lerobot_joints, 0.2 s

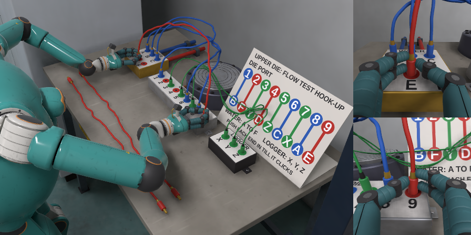R joints 64 46 -80 97 149 67 19, 643 -144 935, 100 3 -4, 3 -100 3, 8, tips 0 -12 143, 12 12 145, -12 15 146. L joints 55 71 -77 100 140 52 34, 626 344 934, 100 0 -6, 0 -100 -5, 8, tips 0 12 144, 12 -12 146, -12 -14 147. Torso joints 477. Base. Camera -18 -1030 1830, 40 65 -64, 85 -53 0
{"right_j1.pos": 64.3, "right_j2.pos": 45.6, "right_j3.pos": -79.9, "right_j4.pos": 97.1, "right_j5.pos": 149.0, "right_j6.pos": 67.2, "right_j7.pos": 18.7, "right_grip.pos": 7, "right_thumb_x.pos": 0.0, "right_thumb_y.pos": -12.0, "right_thumb_z.pos": 142.6, "right_index_x.pos": 11.5, "right_index_y.pos": 12.3, "right_index_z.pos": 144.9, "right_middle_x.pos": -11.5, "right_middle_y.pos": 14.6, "right_middle_z.pos": 145.8, "left_j1.pos": 54.7, "left_j2.pos": 70.7, "left_j3.pos": -76.6, "left_j4.pos": 100.4, "left_j5.pos": 139.8, "left_j6.pos": 51.6, "left_j7.pos": 34.0, "left_grip.pos": 7, "left_thumb_x.pos": 0.0, "left_thumb_y.pos": 12.4, "left_thumb_z.pos": 144.3, "left_index_x.pos": 11.5, "left_index_y.pos": -12.1, "left_index_z.pos": 145.6, "left_middle_x.pos": -11.5, "left_middle_y.pos": -14.1, "left_middle_z.pos": 146.6, "t1.pos": 477.0, "forward.pos": 0.0, "left.pos": 0.0, "turn_left.pos": 0.0}

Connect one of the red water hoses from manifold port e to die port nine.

{"right_j1.pos": 64.3, "right_j2.pos": 45.8, "right_j3.pos": -79.9, "right_j4.pos": 97.4, "right_j5.pos": 149.5, "right_j6.pos": 67.2, "right_j7.pos": 18.4, "right_grip.pos": 0, "right_thumb_x.pos": 0.0, "right_thumb_y.pos": 6.0, "right_thumb_z.pos": 134.1, "right_index_x.pos": 11.5, "right_index_y.pos": -2.0, "right_index_z.pos": 138.9, "right_middle_x.pos": -11.5, "right_middle_y.pos": -2.8, "right_middle_z.pos": 138.8, "left_j1.pos": 55.3, "left_j2.pos": 71.0, "left_j3.pos": -77.3, "left_j4.pos": 100.9, "left_j5.pos": 140.5, "left_j6.pos": 51.7, "left_j7.pos": 34.0, "left_grip.pos": 0, "left_thumb_x.pos": 0.0, "left_thumb_y.pos": -8.9, "left_thumb_z.pos": 132.5, "left_index_x.pos": 11.5, "left_index_y.pos": 3.9, "left_index_z.pos": 138.1, "left_middle_x.pos": -11.5, "left_middle_y.pos": 4.8, "left_middle_z.pos": 138.0, "t1.pos": 476.7, "forward.pos": 0.0, "left.pos": 0.0, "turn_left.pos": 0.0}
